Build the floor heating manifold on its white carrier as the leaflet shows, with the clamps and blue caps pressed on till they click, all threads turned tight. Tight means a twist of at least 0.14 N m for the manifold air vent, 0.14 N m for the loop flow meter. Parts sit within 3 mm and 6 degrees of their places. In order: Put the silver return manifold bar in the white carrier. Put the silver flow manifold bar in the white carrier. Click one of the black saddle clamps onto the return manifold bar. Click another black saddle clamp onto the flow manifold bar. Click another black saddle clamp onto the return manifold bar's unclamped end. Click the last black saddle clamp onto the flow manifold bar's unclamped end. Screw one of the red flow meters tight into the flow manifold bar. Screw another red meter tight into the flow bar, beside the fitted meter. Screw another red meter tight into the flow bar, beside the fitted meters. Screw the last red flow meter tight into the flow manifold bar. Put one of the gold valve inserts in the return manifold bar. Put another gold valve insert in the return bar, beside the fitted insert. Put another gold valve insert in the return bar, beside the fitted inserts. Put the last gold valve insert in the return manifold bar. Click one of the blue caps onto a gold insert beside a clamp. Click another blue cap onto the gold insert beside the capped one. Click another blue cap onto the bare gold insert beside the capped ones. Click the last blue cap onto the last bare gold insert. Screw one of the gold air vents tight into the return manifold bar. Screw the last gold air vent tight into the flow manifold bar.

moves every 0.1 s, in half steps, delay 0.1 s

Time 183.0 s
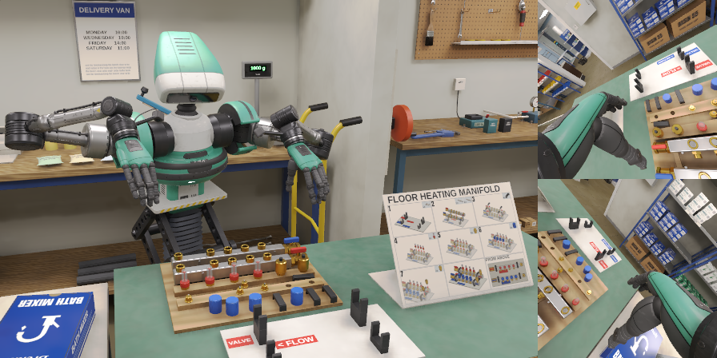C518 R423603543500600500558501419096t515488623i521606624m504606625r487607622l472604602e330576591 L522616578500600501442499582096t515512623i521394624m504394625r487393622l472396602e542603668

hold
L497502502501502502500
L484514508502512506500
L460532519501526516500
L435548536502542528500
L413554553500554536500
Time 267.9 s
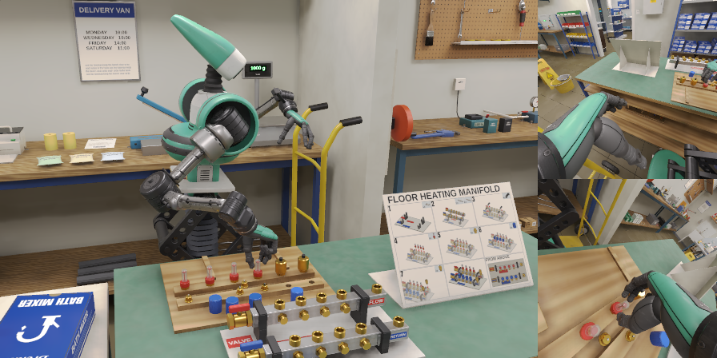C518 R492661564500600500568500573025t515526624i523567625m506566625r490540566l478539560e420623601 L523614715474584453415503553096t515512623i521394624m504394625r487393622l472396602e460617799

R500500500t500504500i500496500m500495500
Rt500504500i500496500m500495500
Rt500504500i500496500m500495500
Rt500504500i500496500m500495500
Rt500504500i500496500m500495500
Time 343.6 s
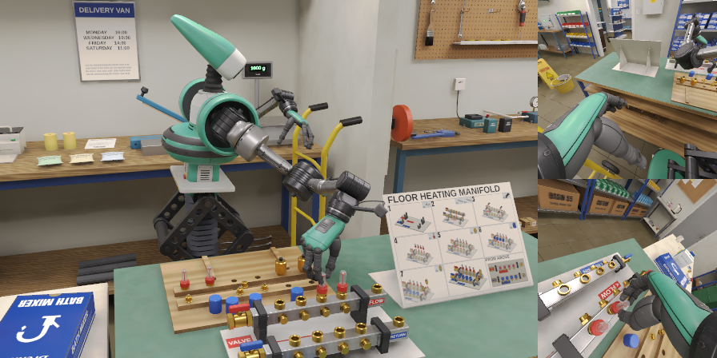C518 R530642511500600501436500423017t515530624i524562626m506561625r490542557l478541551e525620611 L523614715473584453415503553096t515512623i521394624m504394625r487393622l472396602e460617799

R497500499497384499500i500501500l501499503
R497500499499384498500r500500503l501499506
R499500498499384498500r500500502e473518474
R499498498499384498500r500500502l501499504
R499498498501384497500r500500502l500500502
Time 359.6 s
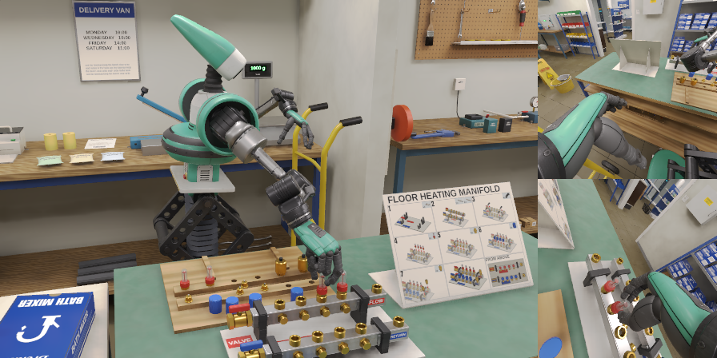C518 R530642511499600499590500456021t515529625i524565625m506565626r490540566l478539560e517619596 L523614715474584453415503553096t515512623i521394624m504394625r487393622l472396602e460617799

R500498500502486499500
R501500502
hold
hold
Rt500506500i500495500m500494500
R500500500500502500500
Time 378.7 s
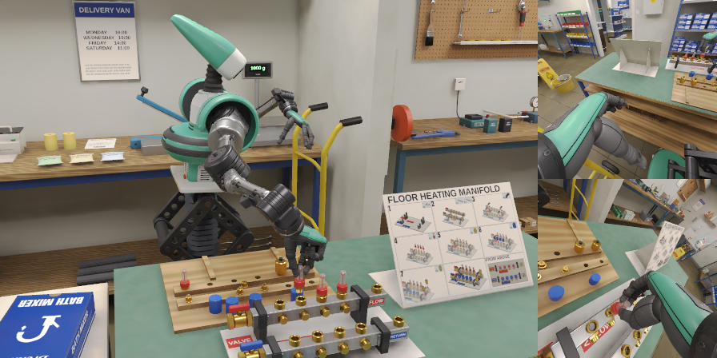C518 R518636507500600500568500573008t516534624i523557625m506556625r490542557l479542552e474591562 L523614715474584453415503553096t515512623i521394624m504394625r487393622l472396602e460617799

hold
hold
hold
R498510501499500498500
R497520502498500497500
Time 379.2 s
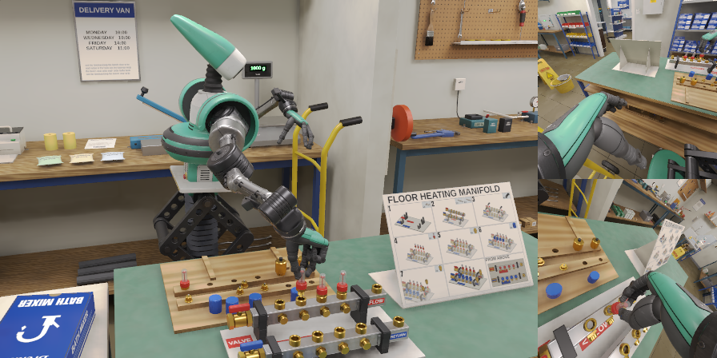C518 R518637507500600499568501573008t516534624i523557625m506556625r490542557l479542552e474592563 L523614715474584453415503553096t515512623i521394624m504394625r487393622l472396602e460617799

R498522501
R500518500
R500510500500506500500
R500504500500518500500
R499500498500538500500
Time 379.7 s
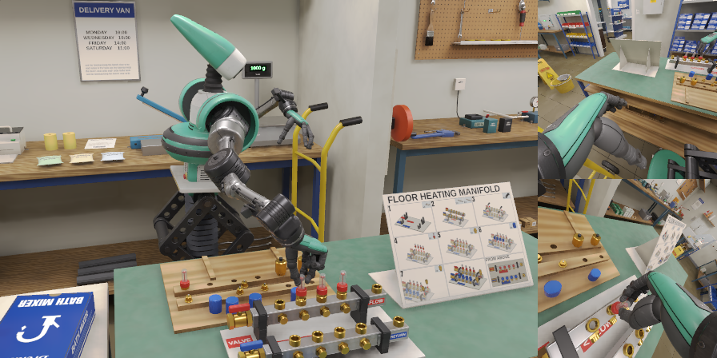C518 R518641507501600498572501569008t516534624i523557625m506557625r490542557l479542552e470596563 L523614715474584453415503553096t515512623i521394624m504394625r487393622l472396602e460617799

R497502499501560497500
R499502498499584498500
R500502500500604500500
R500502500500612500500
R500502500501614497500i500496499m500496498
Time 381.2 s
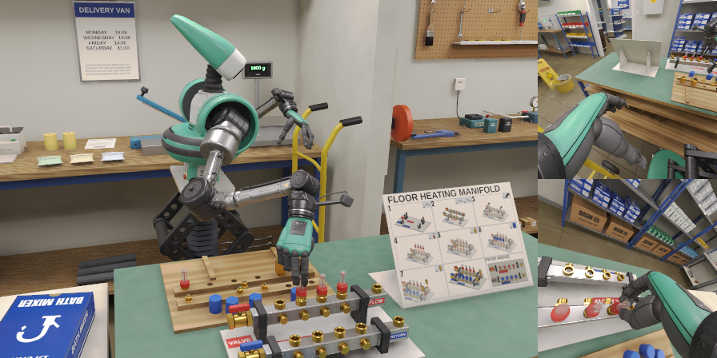C518 R518641507501600499456499410007t514534624i524556625m507556625r490542557l479542552e459618573 L523614715474584453415503553096t515512623i521394624m504394625r487393622l472396602e460617799

R501500497501588502500t504507498m499496498e552430458
R500500500501562502500e519408456
R498500501501534502500e507432471
hold
hold
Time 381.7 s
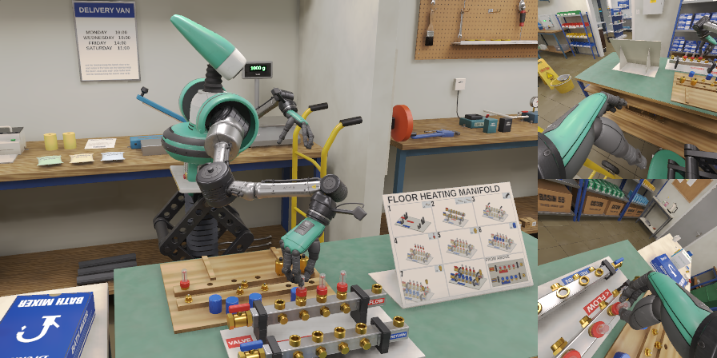C518 R518642507500600498420499441007t515534624i524556625m506556624r490542557l479542552e466604566 L523614715474584453415503553096t515512623i521394624m504394625r487393622l472396602e460617799

hold
R499500498503498501500t502504500i499499500m500499500
R499502498502492499500t500499500i500499500m500499500
R499502498500474500500i500501500m500501500
R500502500500450500500t500498500i500502500m500502500
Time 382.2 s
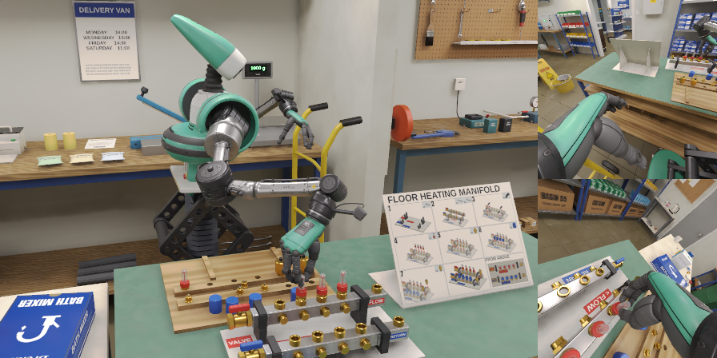C518 R518642507500600499425499434009t515532624i524557625m506556625r490542557l479542552e463605566 L523614715474584453415503553096t515512623i521394624m504394625r487393622l472396602e460617799

R500502500500420500500t500498500i500503500m500503500
R498500501502396499500t500497500i500503500m500503500e415532530
R498498501500384500500t500497500i500506500m500507500r500499502l500499502e419550544
R498500501500382500500r500497504e435558550
R500502500500382500500r500499506l501498503
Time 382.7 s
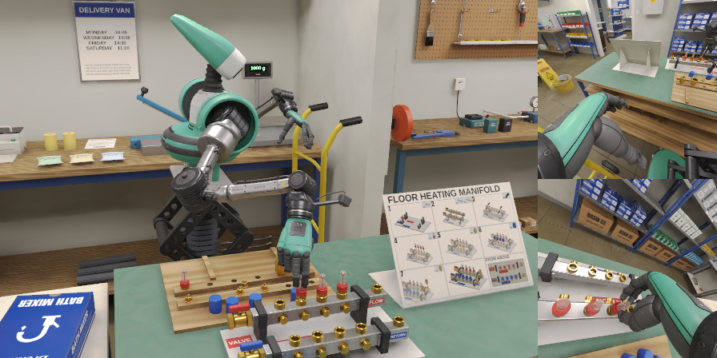C518 R518642507499600500504500400019t515529624i524563625m506563625r490541559l478541554e445614574 L523614715474584453415503553096t515512623i521394624m504394625r487393622l472396602e460617799

R499502498501380497500l501498503
R499498498501380497500r500501503l500499502
R499498498501382497500r500500502l500500502
R499498498501382497500r500500502l500500502
R501500497501382497500
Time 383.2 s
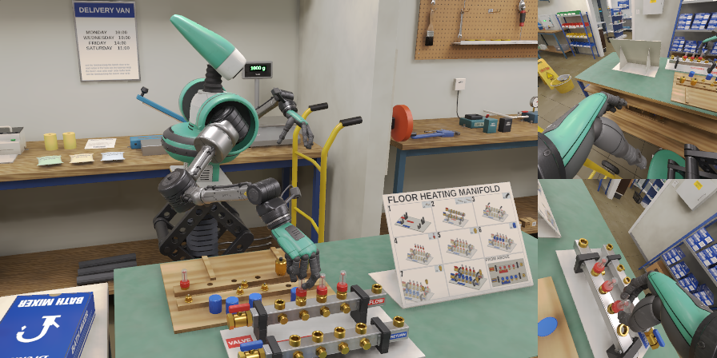C518 R518642507498600499589502455021t515528624i524564625m506565625r490540565l478539557e440612575 L523614715474584453415503553096t515512623i521394624m504394625r487393622l472396602e460617799

R503500498501382497500r500500501l500500502
R504498499502386499500
R503496501502408499500
R501496502502436499500
R498498501500466500500
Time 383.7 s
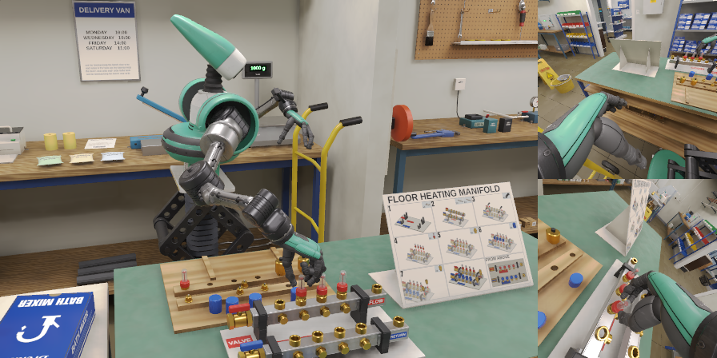C518 R518642507500600499592501539021t515528624i524564625m506565625r490540566l478539559e457603566 L523614715474584453415503553096t515512623i521394624m504394625r487393622l472396602e460617799

R500498500500486500500
hold
R500500500
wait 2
R500500500500502500500t500505500i499495500m501496500
R501500502500504500500
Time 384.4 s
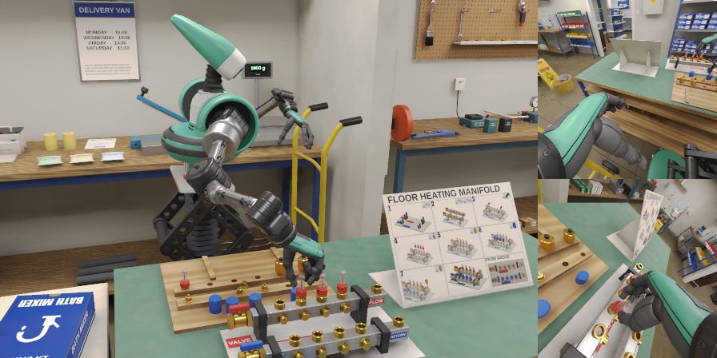C518 R518642507500600499590501544020t515529624i524563625m506564625r490540566l478539559e459602565 L523614715474584453415503553096t515512623i521394624m504394625r487393622l472396602e460617799

R501498502500504500500t500505500i500495500m500496500
R498498501500504500500t500505500i500495500m500496500
R498500501500510500500i500495500m500496500
R500500500500518500500t500499500i500499500m500496501
R500500500500538500500t500502499i500497499m499500500
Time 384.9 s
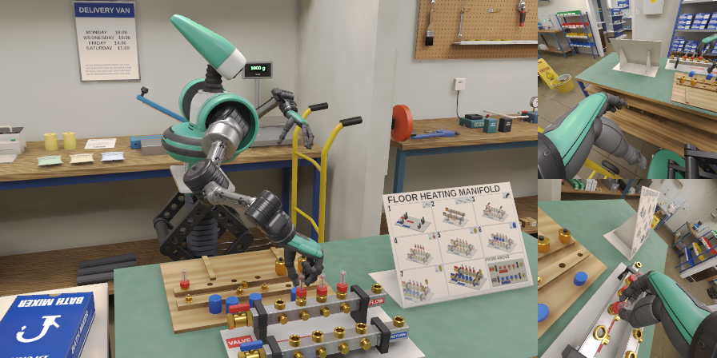C518 R518642507500600499593501537009t514534625i524558626m506558625r490540566l478539559e457603566 L523614715474584453415503553096t515512623i521394624m504394625r487393622l472396602e460617799

R498500501500560500500t501507498i499496499m500499499e454548528
R497500499500584500500t502512497i499494498m500498498r500500497l501500497
R500500500499602498500t502513496i498493497m500495497
R500500500499612498500r500500497
R501500502499614498500t503511497r500500497l501501498
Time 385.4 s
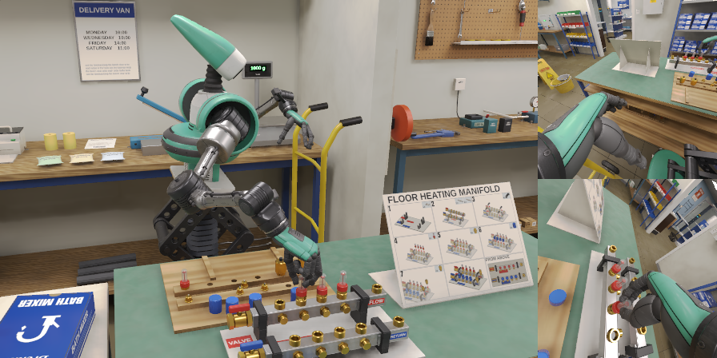C518 R518642507499600499593501462006t513537624i524557625m506558625r490540563l479539557e443615576 L523614715474584453415503553096t515512623i521394624m504394625r487393622l472396602e460617799

R501500502500614500500t504510497i498493498l501501498
R500500500500614500500r500500497l500501498e508518509
R502500499500614500500
R502500499500614500500r500501497l500500498
R502500499500614500500e562494471
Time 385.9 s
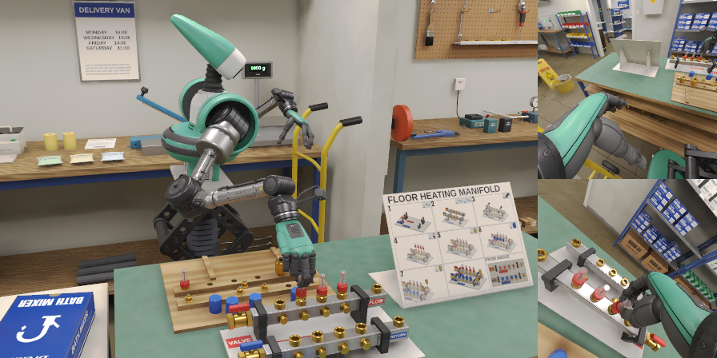C518 R518642508500600500527500404006t513536624i524557626m506558624r490540560l479540554e443619578 L523614715474584453415503553096t515512623i521394624m504394625r487393622l472396602e460617799

R499500498501614502500t504511497r500501497l500501498e572480464
R499500498499614503500
R499498498499612503500e595476470
R499498498501588502500t505511497m500496499r499501499l500501499e566452466
R497498499501562502500e529424461
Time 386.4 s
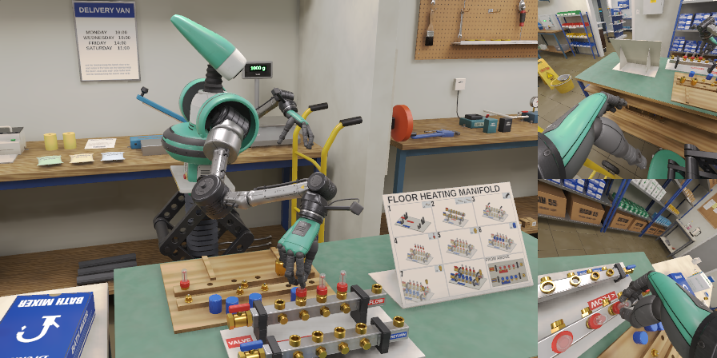C518 R519642507501600499430499429006t513536624i524557626m506558624r490542557l478542552e464613569 L523614715473584453415502553096t515512623i521394624m504394625r487393622l472396602e460617799

R497498499501534502500e510434472
hold
hold
R498500501503500501500
Rt504510497i499495498m500497499r500501500
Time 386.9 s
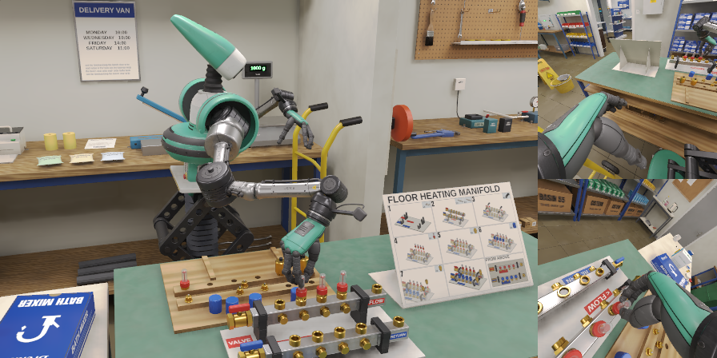C518 R519642507500600498420499440007t514535624i524557626m506557625r490542556l478542551e465605566 L523614715474584453415503553096t515512623i521394624m504394625r487393622l472396602e460617799

R497498499503498501500t502504499i500498499m500499499
R499496498501494502500t500499500i500501500m500501500r500499500
R499496498500476500500t500499500r500499500
R499498498500454500500t500499500i499502500m500502500
R497500499502424499500t500498500i500503500m500503500
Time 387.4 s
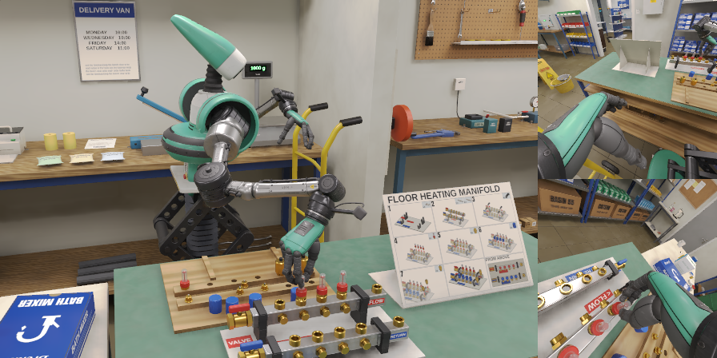C518 R518642507500600499431499427011t514533625i524558626m506559625r490542556l478542551e461606566 L523614715473584453415503553096t515512623i521394624m504394625r487393622l472396602e460617799

R498500501502398499500t500496500i500506500m500505500r500500501l500500501e414524526
R497500502500386500500t501495499i500506500m500505500r500500503l501498503e415546542
R498500501500382500500t501497500r500499504l501497504e433560551
R500500500500382500500t501499500r500499507l500499504
R500502500499382498500l500499502
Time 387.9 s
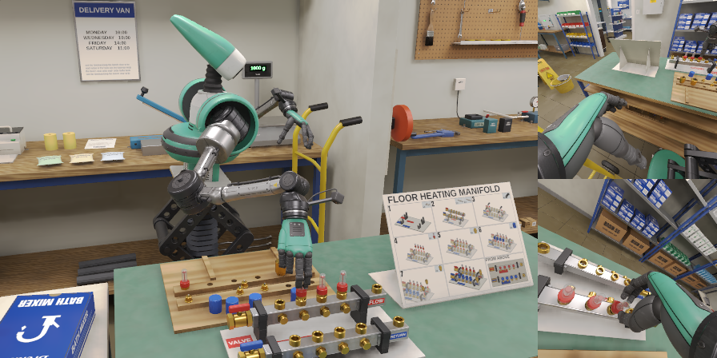C518 R518642507499600500522501403022t514528625i524565626m506564625r490541561l478540555e443615575 L523614715474584453415503553096t515512623i521394624m504394625r487393622l472396602e460617799

R498500501501382497500r500500504l500500502
R497500499501382497500r500500502
R499498498501382497500r500500502l501500502
R502498496501382497500
R502500496502382499500l500500502
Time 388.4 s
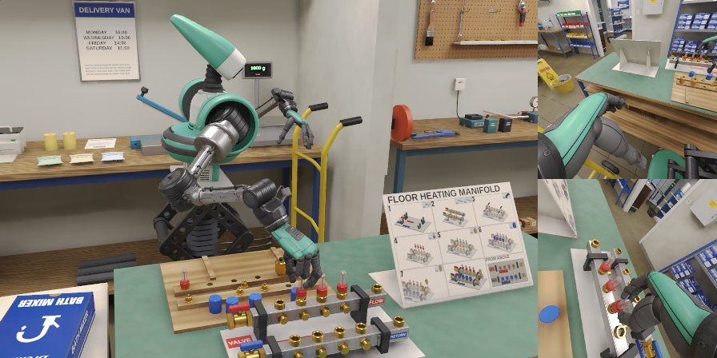C518 R518642507498600499596501471021t515528625i524565626m506565625r490541566l479539558e442611574 L523614715474584453415503553096t515512623i521394624m504394625r487393622l472396602e460617799

R502500499502384499500l500500502
R503498501502406496500
R503496501501434497500
R501498502500464500500
hold
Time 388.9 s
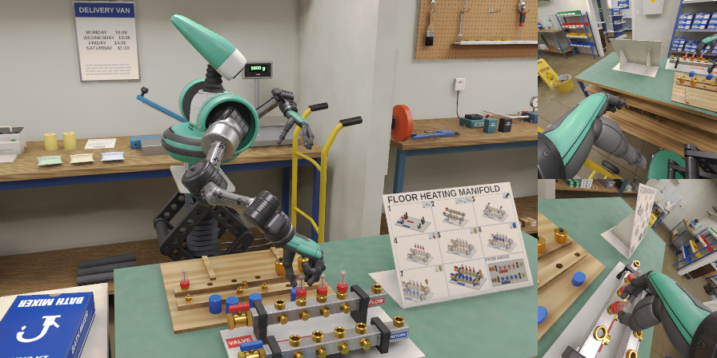C518 R518642507500600499591500542021t515528625i524565626m506565625r490541566l478539560e458602566 L523614715474584453415503553096t515512623i521394624m504394625r487393622l472396602e460617799

R498500501501496502500
hold
R500500500500500500500
hold
hold
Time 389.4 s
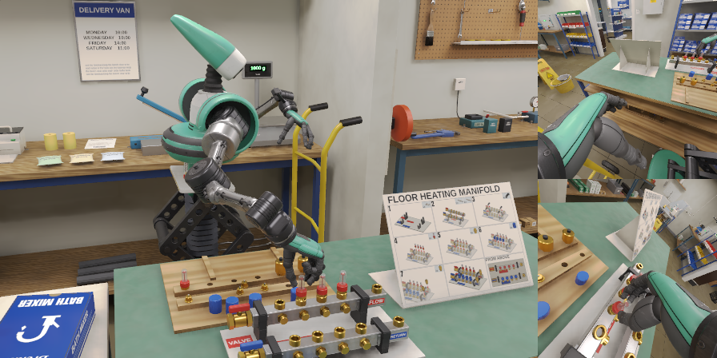C518 R518642507500600499590500543021t515528625i524565626m506565625r490541566l478539560e459602565 L523614715474584453415503553096t515512623i521394624m504394625r487393622l472396602e460617799

R499498498t500503500i500497500m500499501
R499496498500502500500t500506500i500494500m500496501
R500496500500504500500
R500498500500506500500t500506500i500494500m500494500
R500500500500510500500t500505500i500494500m500494500
R500500500500518500500t500501500i500498500m500494500
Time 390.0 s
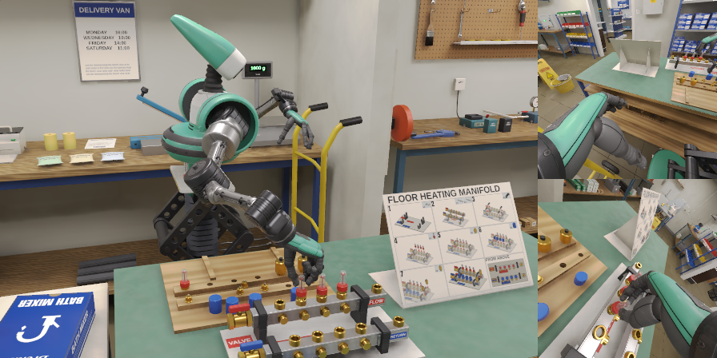C518 R518642507500600499591500540010t515534625i524559626m506559626r490541566l478539560e458603566 L523614715474584453415503553096t515512623i521394624m504394625r487393622l472396602e460617799

R500500500500538500500t500502499i499497499m500499499
R498502501500560500500t501508497i499495498m500498498r500500499l501500499
R498502501500584500500t502512497i499493498m500497498r500500497l501500498e436550540
R498500501499602498500t503514496i498492498m500494498l501500497e443560548
R500500500499610498500i498492497r500500497
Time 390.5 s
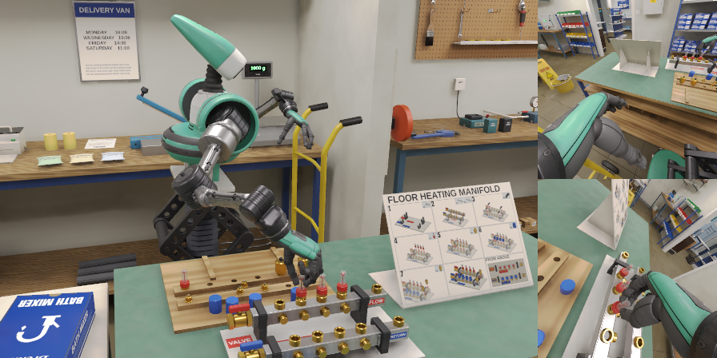C518 R518642507499600499600501490006t513536624i525557626m506557625r490541564l479539558e445613573 L523614715474584453415503553096t515512623i521394624m504394625r487393622l472396602e460617799

R501500502500612500500t504512496m499494497r500500497l501500498
R501500502500612500500r500500497l501500498
R500500500500614500500t505512496r500500497l500500498
R502500499500614500500
R502500499500614500500m500496498r500501497l500500498
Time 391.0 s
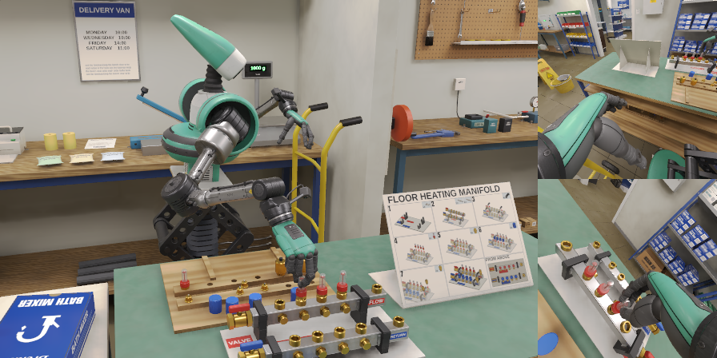C518 R518642507500600500545500411005t513536624i525557626m506556625r490540560l479540555e442618578 L523614715474584453415503553096t515512623i521394624m504394625r487393622l472396602e460617799

R503500501500614500500e563494472
R502500499501614502500r500501497l500501498
R502498499499614503500e590480466
R502498499501610502500
R501498497501588502500t505513496m500497499r500501499l500501499e565446464
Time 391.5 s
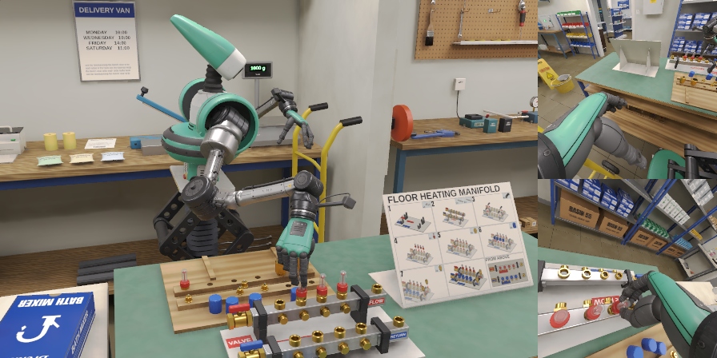C518 R518642507501600499449499414005t513536624i525557626m506556625r490541557l478540552e462616571 L523614715474584453415503553096t515512623i521394624m504394625r487393622l472396602e460617799

R499498498501562502500e528418460
R497498499502534503500
Re507472488
hold
Rt507513496r499501499
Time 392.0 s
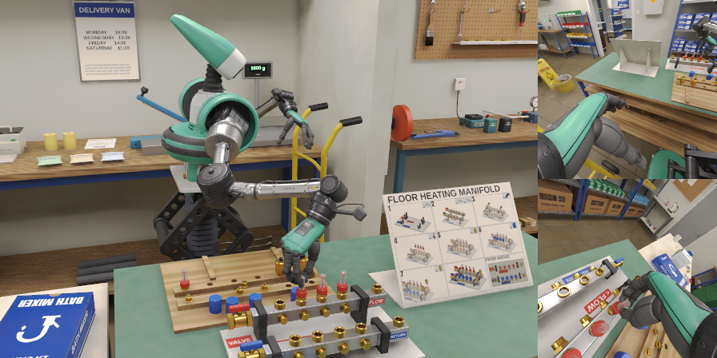C518 R519642507500600499420499440005t513536624i525557626m506556625r490542556l478541551e465605566 L523614715474584453415503553096t515512623i521394624m504394625r487393622l472396602e460617799

Rt505510497i498494498m500497499
Rt501503499i499498499m500499499r500501500
R499496498500494500500t499500500i500501500m500501500r501499500
R499496498500474500500t500499500m500502500
R500498500500450500500t500499500i500502500m500502500
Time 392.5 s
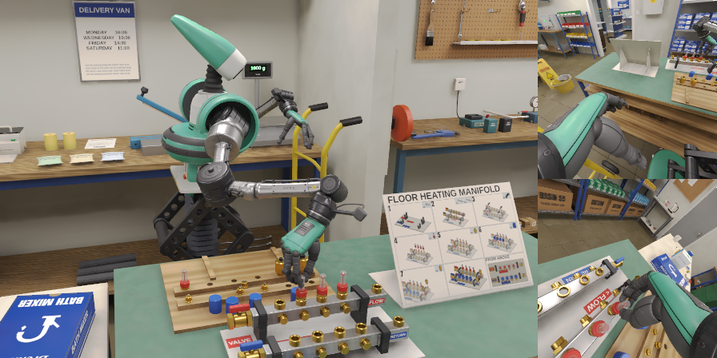C518 R518642507500600499422499437008t512534625i525558626m506557625r490542556l478541551e464605566 L523614715474584453415503553096t515512623i521394624m504394625r487393622l472396602e460617799

R498500501501420502500t501498500i500503500m500503500
R498500501503396501500t501496499i500507500m500506500r500500502l500499501e412522527
R498500501502384499500t502495499m500507500r499499504e418546543
R498500501500382500500t501497500i499504500r499501505l501498505e435558550
R498502501500382500500t501499500m501502500r500499506l501499504
